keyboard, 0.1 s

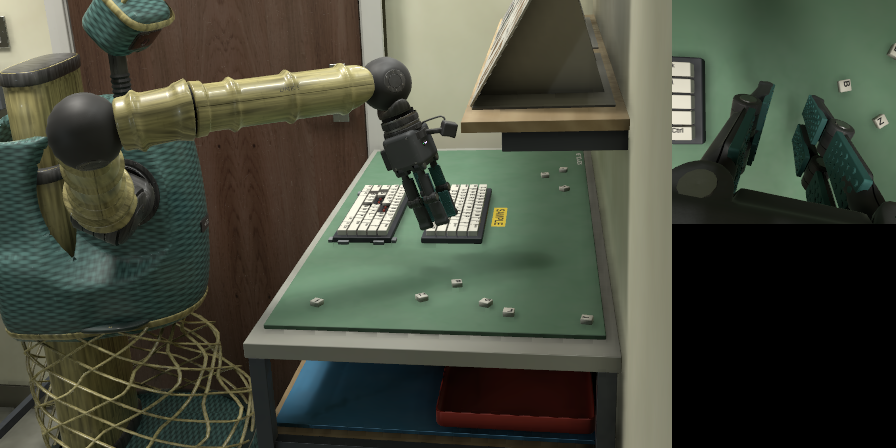R 133 499 1463, 31 94 -15, -45 1 -89, 30. Base. Camera 600, -2 33 94, 100 7 0

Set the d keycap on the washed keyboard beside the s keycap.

> d8 s26 k1 e1 l1
